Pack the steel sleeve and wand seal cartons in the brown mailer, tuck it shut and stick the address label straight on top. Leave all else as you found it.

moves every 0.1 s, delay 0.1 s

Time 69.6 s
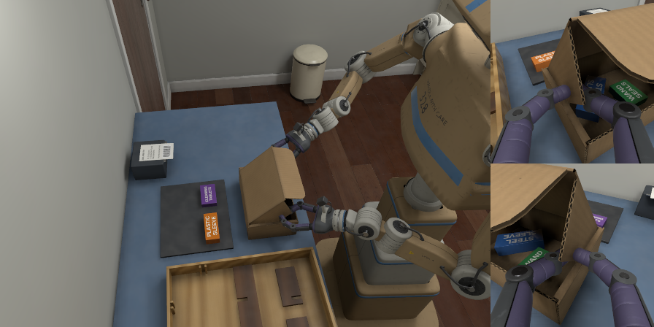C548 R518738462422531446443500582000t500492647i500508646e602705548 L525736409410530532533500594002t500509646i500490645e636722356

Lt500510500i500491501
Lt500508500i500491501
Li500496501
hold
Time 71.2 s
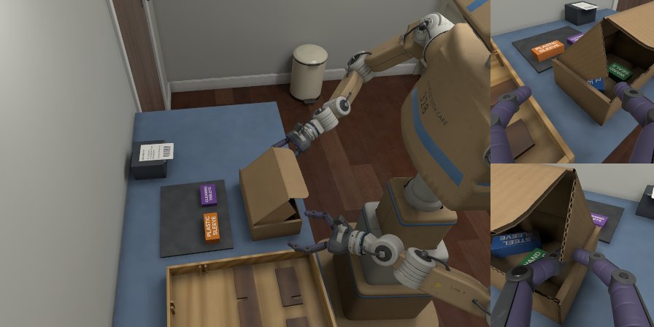C548 R518738462422531446443500582000t500492647i500507646e602705548 L534730395424538553555494583094t500555646i500445647e634707327

L482475505501524489500
L482476506501524489500
L482476507502523489500
L482475510502523489500
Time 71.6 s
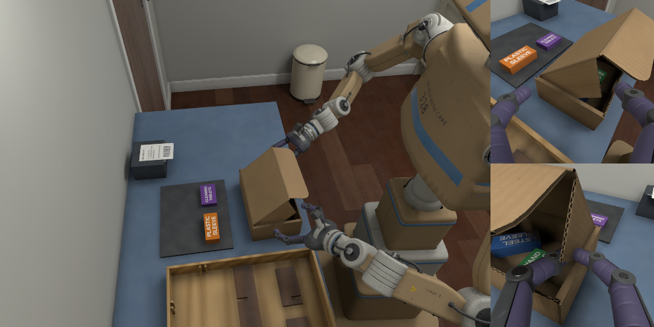C548 R518738462422531446443500582000t500492647i500507646e602705548 L526721398452546575578482560094t500556646i500445647e610694324

L483477517502523490500
L484480526501523490500
L488486534501519492500
L491492538500513494500e456462544
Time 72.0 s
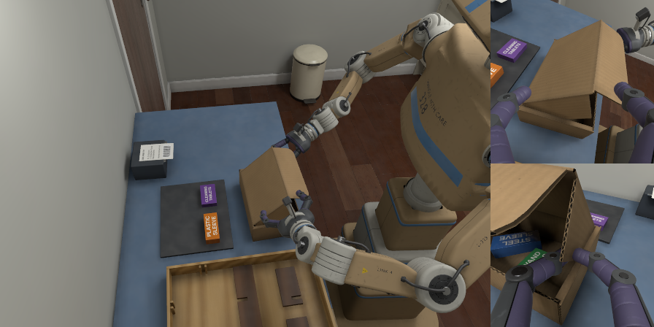C548 R518738462422531446443500582000t500492647i500507646e602705548 L521714406481547586588470536094t500556646i500445647e590683333

Rt500513493i500483492 L494497540500510495500e464465546
L495499539500509496500e470465552
L496501535500507497500e477472554
L497503530499505498500
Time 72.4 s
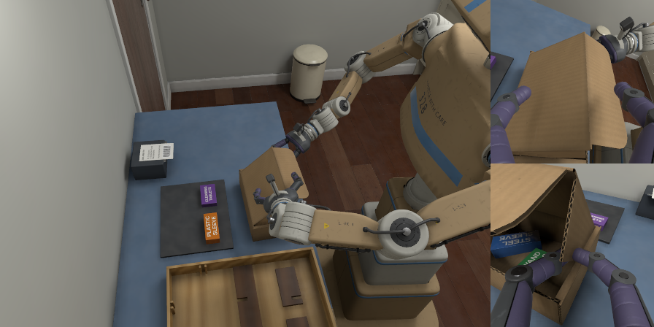C548 R518738462422531445443500582000t500492646i500507646e602705548 L518714422499547588591463521094t500556646i500445647e574668352

L500506523499503499500
L503509517
L505512513
L505512511500500500500
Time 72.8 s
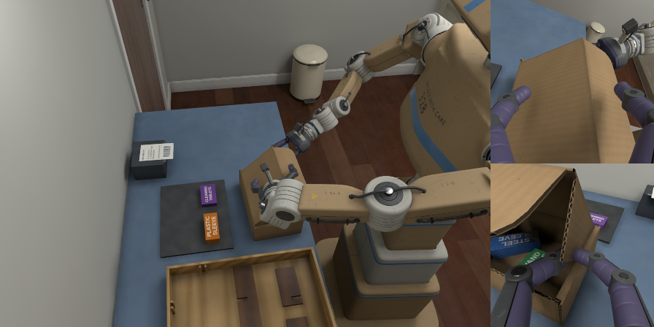C548 R518738462422531445443500582000t500492646i500507646e602705548 L517718432503548588591462517094t500556646i500445647e570665368

L504508507
hold
hold
hold
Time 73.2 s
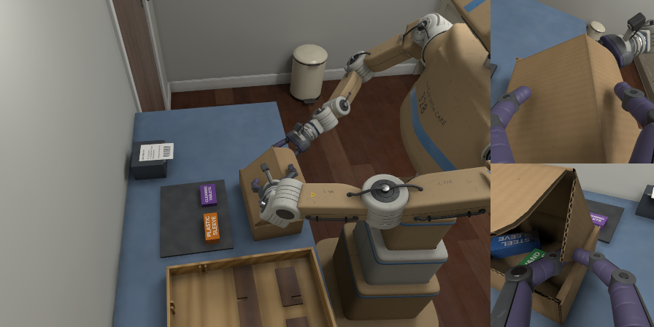C548 R518738462422531445443500582000t500492646i500507646e602705548 L517720434503548588591462517094t500556646i500445647e570666370

hold
hold
L504498499
L505498499
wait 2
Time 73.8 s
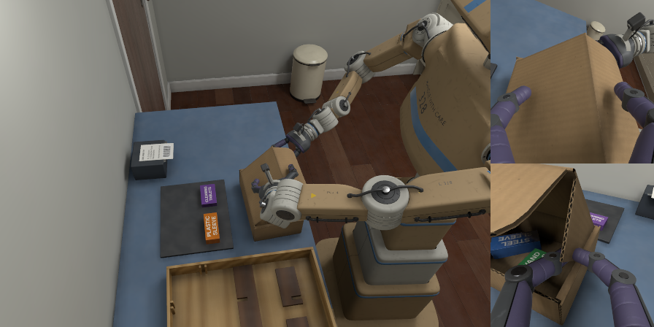C548 R518738462422531445443500582000t500492646i500507646e602705548 L518720434503548588591462517094t500556646i500445647e571666369

L508504501501498499500
L512507500501496498500
L514507499500495498500e509524474
Rt500510495i500487494 L512504497500496499500
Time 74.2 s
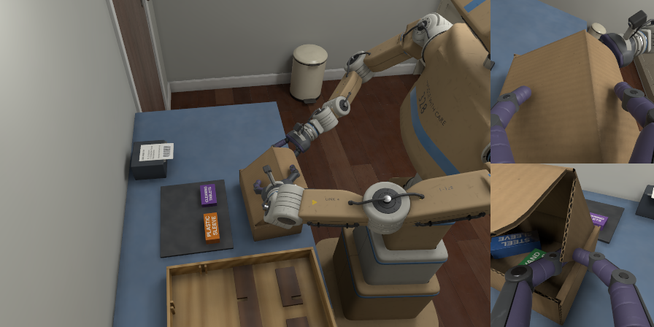C548 R518738462422531445443500582000t500492646i500507646e602705548 L520723434501547588589460521094t500556646i500445647e573673363

Rt500503498i500495498 L508501497500497500500
Rt500499500i500501500 L504500499
Rt500497500i500503500 L503499500500500500500
Rt500496500i500505500
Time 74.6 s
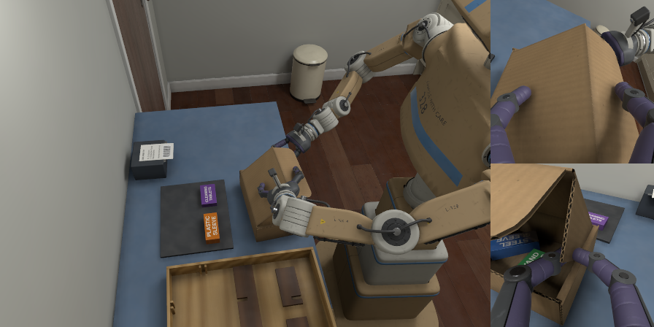C548 R518738462422531445443500582001t500490646i500508646e603705548 L522724434498547588589460524095t500556646i500445647e575677358

Rt500490499i500511500 L503499500t500499500
Rt500492499i500508500
Rt500495500
R503498500
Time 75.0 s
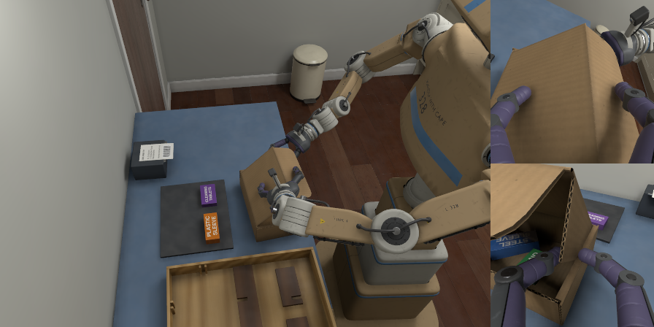C548 R518738462422531445442500582019t500481646i500517646e602705548 L522724434498547588589460523094t500556646i500445647e575676358

R513499503t500501500 Lt500499500
R523499507t500501500i500501501
R526499518501499500500
R521497529503498501500 Li500501500
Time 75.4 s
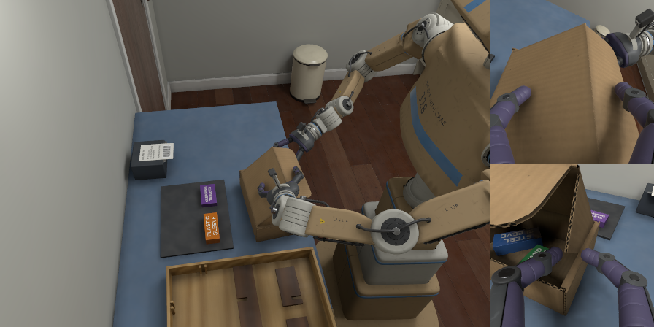C548 R523738464422531445442500582020t500481646i500518646e605705550 L522724434498547588589460523094t500556646i500445647e575677358

R509495537507495504500 L503500500499500502500t500493501i500510501
R498493539513492506500t500498500i500502500 L503501500499500504500t500488500i500518500
R493489530519488509500e492467525 L503502500498500505500t500485500i500523500
R493486517523484510500 L503502500497500506500
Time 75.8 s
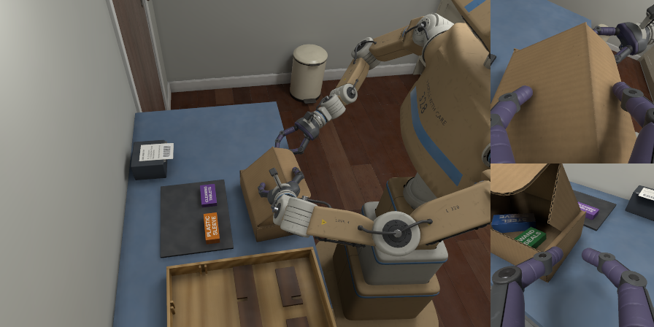C548 R526736480425534443436485576022t500481646i500519647e609694565 L522724434496548588590464524082t500550646i500452647e576678356

R494485507524483512500 L503502500497501506500t500487499i500518498
R495483503524483513500 L503502499497501505500i500515498
R496482501523483514500 L503502500497500504500i500511498
R496480501522483515500 L503502500497500504500t500493500i500509499
